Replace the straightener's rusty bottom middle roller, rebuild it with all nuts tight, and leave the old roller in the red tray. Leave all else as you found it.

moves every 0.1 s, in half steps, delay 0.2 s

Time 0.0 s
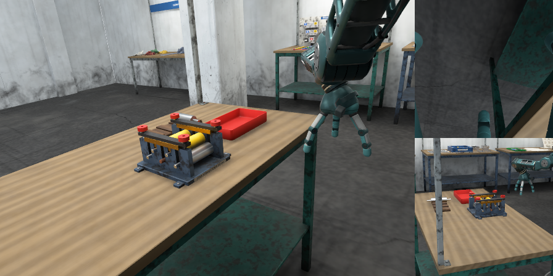C522 R578584439500600500437500578148t500416653i573542653m427542653e556517388

hold
R500500500500484500500t500506500i495497500m505497500
R500500500500460500500t500512500i490494500m510494500
R499500498500440500500i490494500m510494500
R499500498500426500500t500509500i491495500m509495500
R499500498500418500500t500506500i491495500m509495500
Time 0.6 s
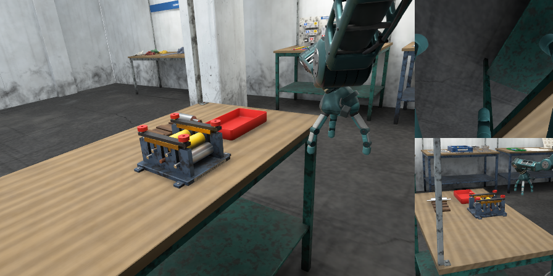C522 R578584439500600500420500560131t500426653i564537653m436537653e554522385

R500500500500416500500t500505500i491495500m509495500
R500500500502418499500t500505500i491495500m509495500
R500500500502418499500t500507500i491495500m509495500
R484498491500434500500t500508500i490495500m510495500
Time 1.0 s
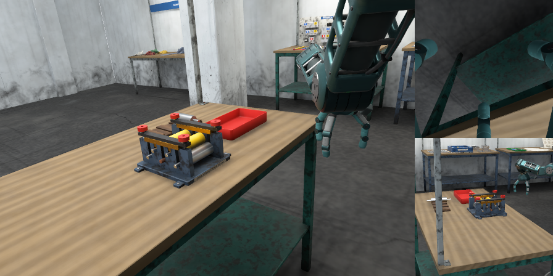C522 R578584439500600500400500506111t500433653i554531653m446531653e551531375

R462496479500458500500t500508500i490494500m510494500
R433494465500474500500t500508500i490494500m510494500
R414490454500474500500t500508500i490494500m510494500
R401488448500468500500t500508500i490494500m510494500
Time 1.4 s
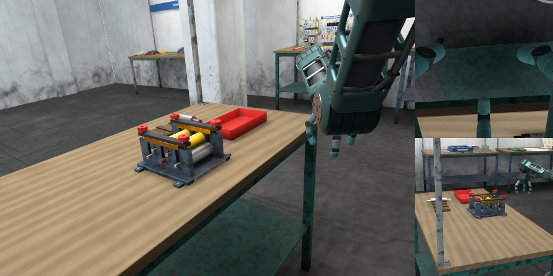C522 R571583435500600500405500470087t500443653i543525653m457525653e548537365

R398488445500466500500t500508500i490494500m510494500
R400490444498464501500t500511500i495497500m505497500
R403490445498462501500t500512500i496497500m504497500
R406490442498462501500t500512500
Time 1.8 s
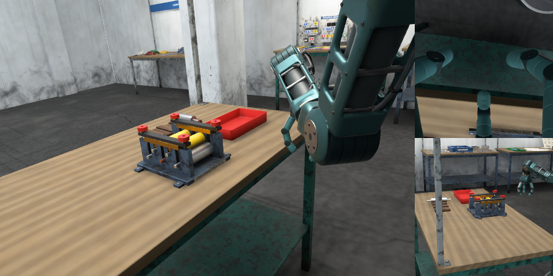C522 R553581426501600501413501451066t500451653i533519653m467519653e542542356

R412488436498462501500t500504499i492495498m508495498
R418488435498460501500t500514496i480488492m520488492
R420490433499460503500t500504499i496498499m504498499
R421490435499460503500t500501501i506503502m494503502
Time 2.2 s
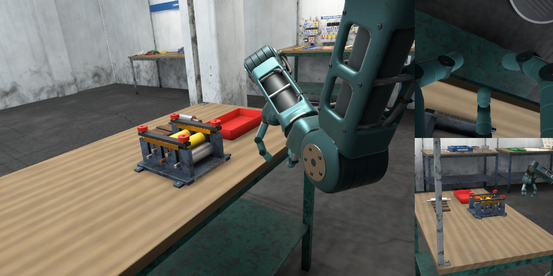C522 R532578411501600500432501426044t500465652i524514651m476514651e538547341

R421490435498462501500i512507504m488507504
R424488433498462501500
R430490427498460501500t500499500
R435490423498460501500
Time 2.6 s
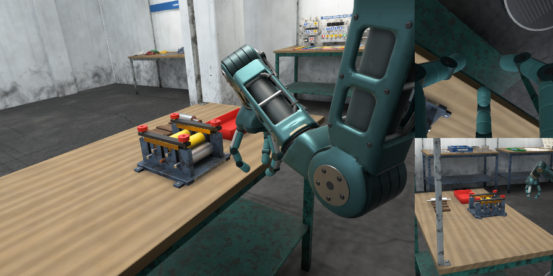C522 R517576399501600500453501412049t500466653i528516652m472516652e538548334

R435490421498460501500
R434488419498462501500
R433488417498462501500
R433488415498460501500
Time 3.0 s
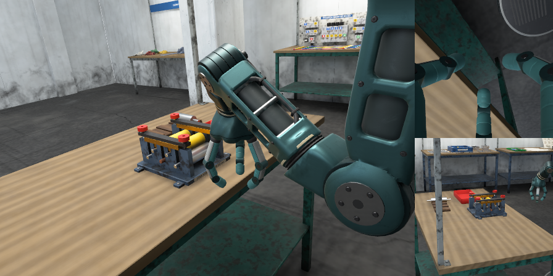C522 R502573381501600500483500401052t500466652i530517653m470517653e541549326

R437490410498460501500
R441490405498462501500
R445488402498464501500
R445488400498466501500
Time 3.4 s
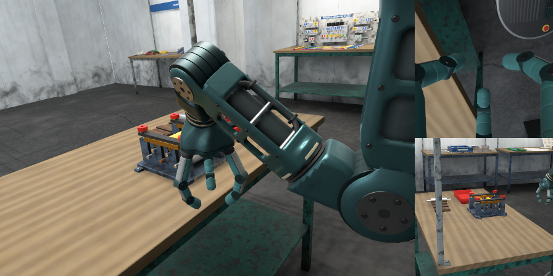C522 R490571365501600501508501400052t500466652i530517653m470517653e542549324

R445488400498468501500
R450490411498472501500
R461492430498478501500
R476496456498488501500
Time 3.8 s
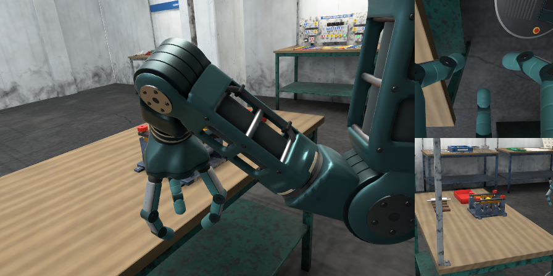C522 R478568342500600501535501406052t500466652i530517653m470517653e538548323

hold
R498498497
R500500500497500499500
hold
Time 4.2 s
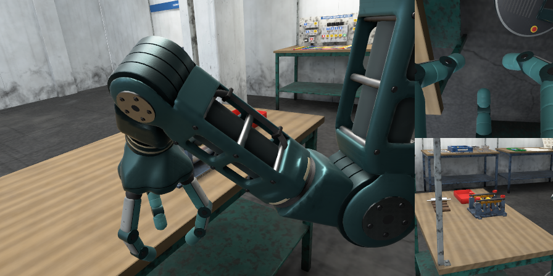C522 R475568336500600501540501408052t500466652i530517653m470517653e536548323

hold
hold
R500494500
R501480502e500482500
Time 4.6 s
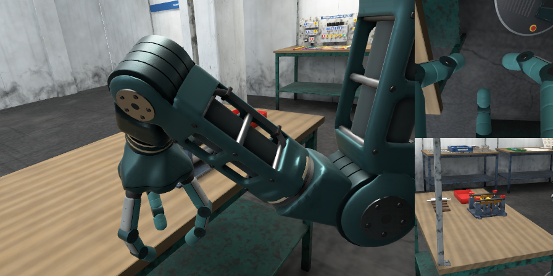C522 R475568336500600500540500408052t500466652i530517653m470517653e535548323

R501462502e500464500
R500452500e500454500
R500450500e497456499
R500456500e500456500
